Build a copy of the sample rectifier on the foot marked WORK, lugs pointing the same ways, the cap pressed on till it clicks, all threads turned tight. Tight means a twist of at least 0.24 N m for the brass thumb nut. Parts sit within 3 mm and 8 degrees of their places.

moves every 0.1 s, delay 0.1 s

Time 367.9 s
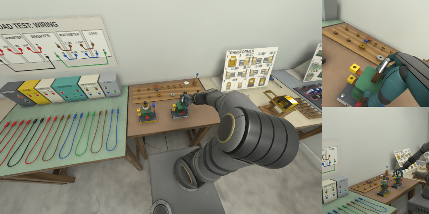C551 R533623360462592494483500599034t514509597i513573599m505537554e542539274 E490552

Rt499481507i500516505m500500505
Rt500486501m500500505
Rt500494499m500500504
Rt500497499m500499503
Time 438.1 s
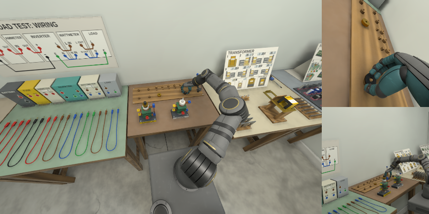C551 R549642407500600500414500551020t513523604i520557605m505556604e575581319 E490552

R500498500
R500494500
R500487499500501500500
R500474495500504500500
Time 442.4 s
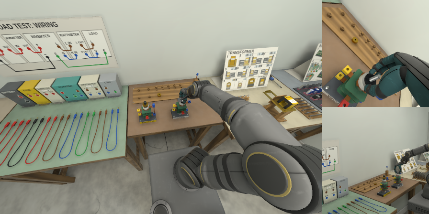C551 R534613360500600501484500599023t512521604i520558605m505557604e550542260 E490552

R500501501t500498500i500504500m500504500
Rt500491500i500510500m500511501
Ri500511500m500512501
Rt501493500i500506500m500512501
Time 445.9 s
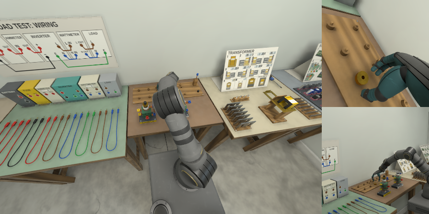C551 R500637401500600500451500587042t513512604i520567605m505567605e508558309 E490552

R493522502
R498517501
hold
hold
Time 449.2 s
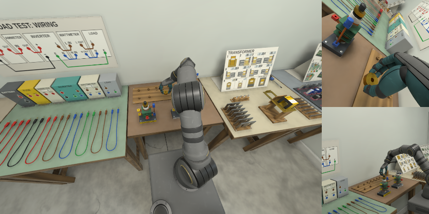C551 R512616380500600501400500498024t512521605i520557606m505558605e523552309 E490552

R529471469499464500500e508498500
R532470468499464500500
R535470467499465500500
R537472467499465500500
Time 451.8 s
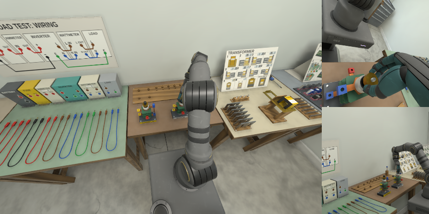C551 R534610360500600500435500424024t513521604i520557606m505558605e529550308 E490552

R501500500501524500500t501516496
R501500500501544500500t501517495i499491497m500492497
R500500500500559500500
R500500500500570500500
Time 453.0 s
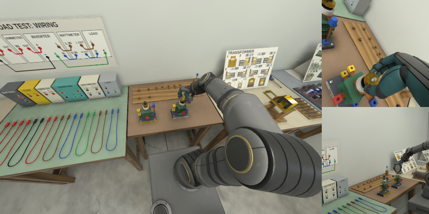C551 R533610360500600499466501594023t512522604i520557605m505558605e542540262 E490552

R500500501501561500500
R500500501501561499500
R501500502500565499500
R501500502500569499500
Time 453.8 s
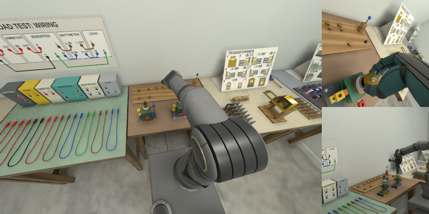C551 R533610360499600500592501538023t513522604i520557605m505558605e531539275 E490552

R502500501500569499500
R502500501500558499500
R501500500499538499500
R501500500499520499500
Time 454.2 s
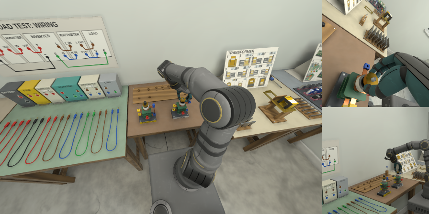C551 R534610360500600501596500471023t513522604i520557605m505558605e539543296 E490552

R501500500
hold
hold
Rt501513497i499493498m500493498
R501500500500497500500t500505499i499497499m500497499
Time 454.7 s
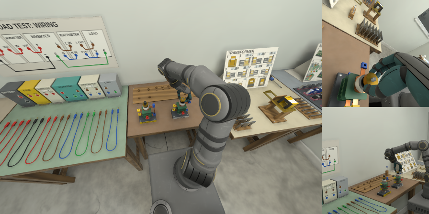C551 R534610360500600500594500465023t513521604i520557605m505558605e540544298 E490552

R501500500500488500500t500499500i500501500m500501500
R501500500500476500500i500502500
R500500500500458501500t500499500i500502500m500502500
R500500500500443500500t500499500i500503500m500503500
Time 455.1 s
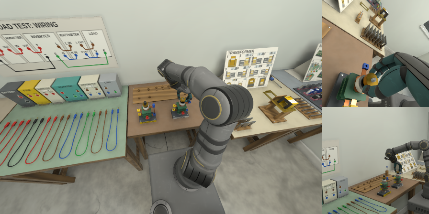C551 R534610360500600500599500487027t514519604i520558605m505559605e538542292 E490552

R500500499500432500500t499496500i500505500m500505500
R500500499500427499500t499496500m500505500
R501499500500426499500t499497500m500503500
R500498501501426500500
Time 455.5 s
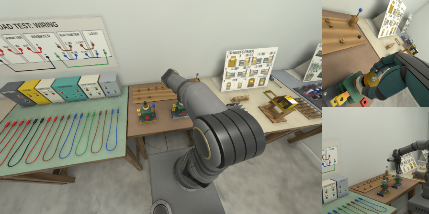C551 R533610360500600499579501561035t513515604i520563605m505564605e527540268 E490552

R501497501501429500500m501499500
R501498501502433500500
R501498501502436500500
R502500501501438500500
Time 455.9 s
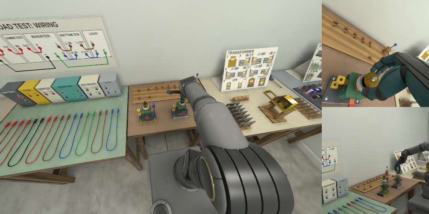C551 R533610359499600499513501599035t513515604i520563605m506563605e533540258 E490552

R502500502501437499500
R502501502500435499500
R502501501500431500500
R502500501501428500500
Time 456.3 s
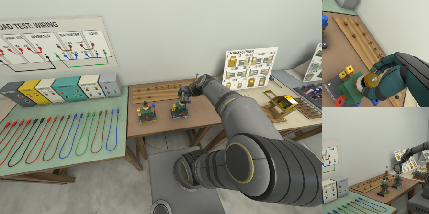C551 R533610359501600498444502583035t513515604i520563605m506563605e543540266 E490552

R502499502502426501500
R501498502502426501500
R501499502501426501500
R500500501500425501500
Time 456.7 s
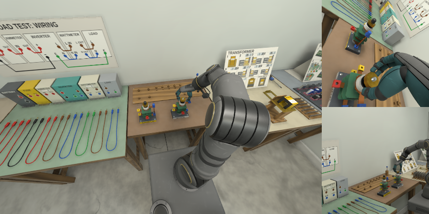C551 R534610360501600501401501514035t513515604i520563605m506563605e535541288 E490552

R500500500499425501500
R500501500499425500500
R501500500499428500500
R501500500499437500500e498515524
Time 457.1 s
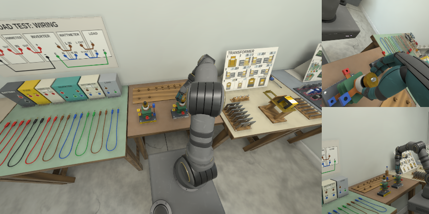C551 R534610360501600501424501435035t513515604i520563605m506563605e530548305 E490552

R500499500499449501500e504509514
R501499501499468500500
R501499501500484500500
hold
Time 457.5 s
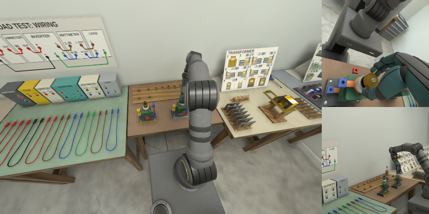C551 R534610360500600500461500408035t513515604i520563605m506563605e531551309 E490552

R500500500
R500500500500500500500
Rt500501500i500499500
Rt500505500i500495500m500495500
R500500500500501500500
R500500500500502500500t500505500i500495500m500495500
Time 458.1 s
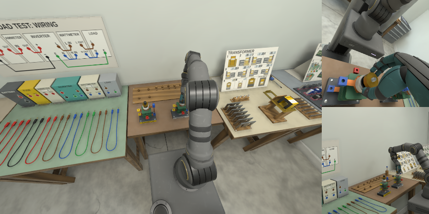C551 R534610360500600500462500408031t513517604i520561605m506561605e531551309 E490552

R500500500500504500500t500504500i500496500m500496500
R501500500500511500500t500501500i500499500m500499500
R501500500500521500500t500507498i499497499m499497499
R501500500500537500500t501513497i499494499m499494498
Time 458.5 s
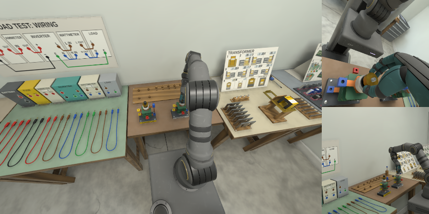C551 R534610360500600500455500411026t513519605i521558606m506559606e531550308 E490552

R500500500500553500500t501516496i499493498m499492497
R500500500500565501500t502514496i499493498
R500499500500571501500t502515496i499492498m500491497
R500499500500573501500
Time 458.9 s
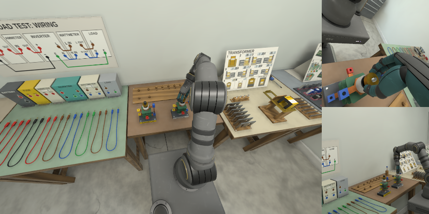C551 R534610360501600500413501451023t513521604i520557605m505558605e534545300 E490552

R500499500500573500500t501515496
R500499500500574500500
R500500500500574500500
R500500500500574501500
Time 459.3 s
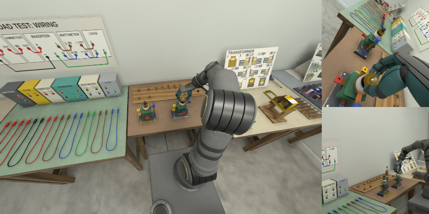C551 R534610359501600500405501532023t513522604i521556605m506558605e538539280 E490552

R500500500501573501500
R500500501501571500500
R501499501501567500500
R501499501501563499500
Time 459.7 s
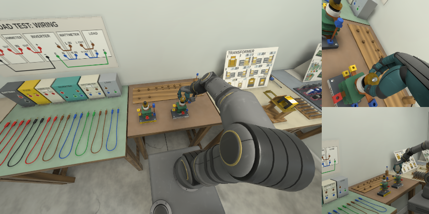C551 R533610359500600499459501591023t512522604i521557605m506559605e539540262 E490552

R501499501501561499500
R501500501501561499500
R501500501500565499500
R501500501500569499500
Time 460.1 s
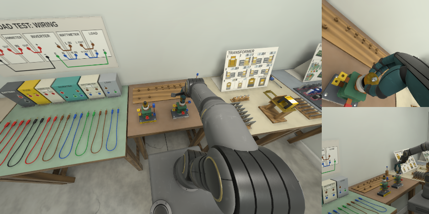C551 R533610359499600500527500596023t512522604i521557605m506559605e527541259 E490552

R501501501499572499500t503514496i498491497m499489496
R501501500500574499500
R501500500500574499500
R501498501501574499500
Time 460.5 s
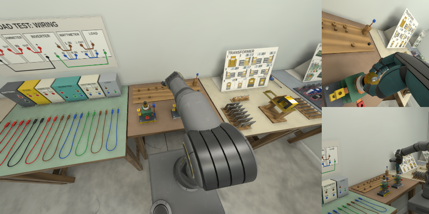C551 R533610360499600499588501547023t515523604i521558605m505558605e529539275 E490552

R502498501501567499500
R502499501500557499500t499514496i498490498m500490497
R501500500499538499500
R501500500499521499500
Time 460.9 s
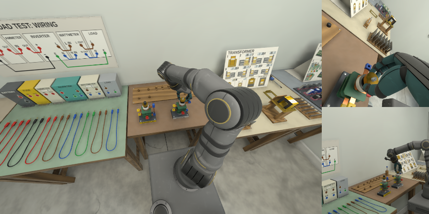C551 R533610360499600501597501476023t515522604i520557605m505558605e544545297 E490552

hold
hold
hold
hold
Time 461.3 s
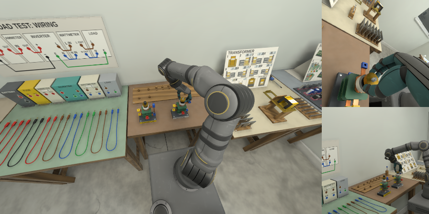C551 R534610360500600500594500465023t514521604i520556605m505557605e544546300 E490552

R500499500500499500500t499510498i499495499m500495499
R500499500500497500500t500502500i500499500m500499500
R500499500500488500500t500499500i500501500m500501500
R500500500500476500500t500499500i500501500m500501500
R500500500500460500500t500498500i500502500m500502500
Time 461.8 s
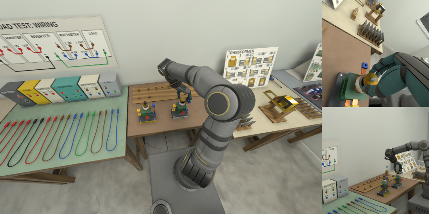C551 R534610360500600500597500475026t515519605i520558605m505559605e543544297 E490552

R500500499500447500500t500498500i500502500m500503500
R500501499499437500500t499495500i500505500m500505500
R500501499500431500500t498496500
R500500500500427499500t498497500m500502500
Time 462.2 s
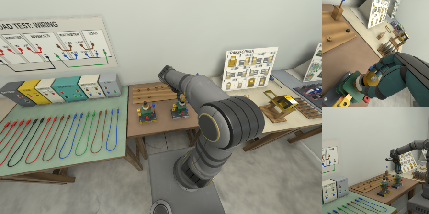C551 R533611359499600498592501539034t514516605i520563606m505563605e528539275 E490552

R500496502502425500500t499499500
R501495502502427500500
R501496502502431500500
R502498501502435500500
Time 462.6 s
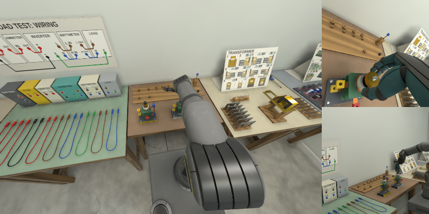C552 R531616355499600499535501594036t513515605i520563606m505564605e523547254 E490552

R503500501501437500500
R503501501501437500500
R502501501500433500500
R502501501501429500500
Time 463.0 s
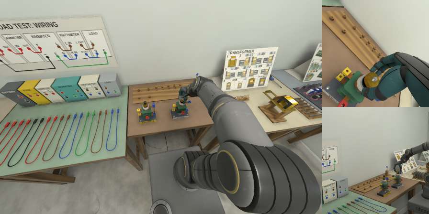C551 R533610359500600499463501593036t513515605i520563606m505564605e539540262 E490552

R501500502501426500500
R502499503502424500500
R501498502502424501500
R501499501501424501500
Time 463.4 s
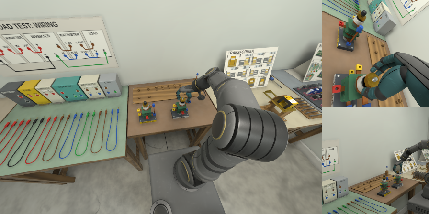C551 R534610360501600500406501534036t513515605i520563606m505564605e537540282 E490552

R501500500500424501500
R501501500499424500500
R500500500499424500500
R500500501499426501500
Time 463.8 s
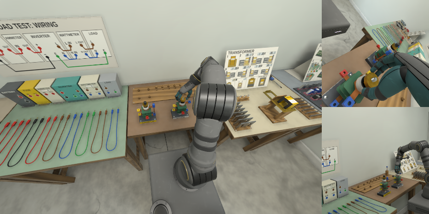C551 R534610360501600501413501451036t513515605i520563606m505564605e533546302 E490552

R500500501499434501500
R500500501499445501500
R500499500499463500500e499505508
hold
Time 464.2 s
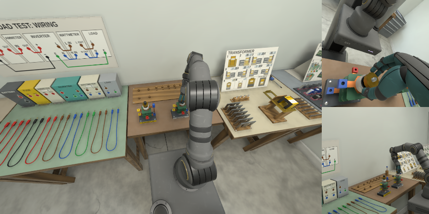C551 R534610360500600500462500407036t513515605i520563606m505564605e531551309 E490552

hold
R501500500
hold
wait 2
Rt500503500i500497500m500497500
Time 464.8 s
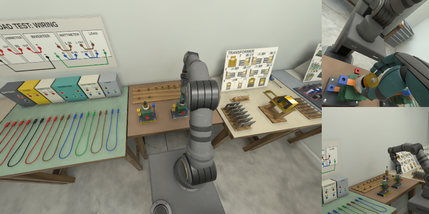C551 R534610360500600500468500405036t513515605i520563606m505564605e531551309 E490552

R500499501501501500500t500506500i500494500m500495500
R500499501501503500500m500495500
R500500501500506500500t500505500i500495500m500495500
R501500500500515500500t500501500i500499500m500499500
R501500500500527500500t500505499i499497499m500498499
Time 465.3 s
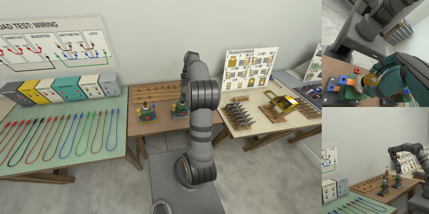C551 R534610360500600500464500407026t513519605i520558606m505559606e532550309 E490552

R501500500500545500500t501510498i499495499m500496498
R500500500500559500500t501512497i499494498m500494498
R500500500500569501500t501512497i499493498m500493498
R500499500501573501500t501512497m500493498
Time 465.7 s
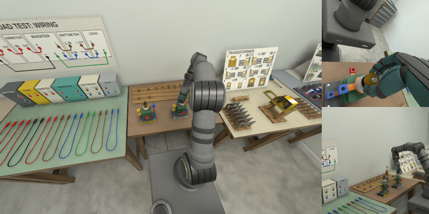C551 R534610360501600500423501436024t513521604i520557605m505558605e535547303 E490552

R500499500500575501500t501512497
R500499500500575501500i499493499
R500499501500575501500t501514496i499492498m499492497
R500499501500574500500t502516496m499491497
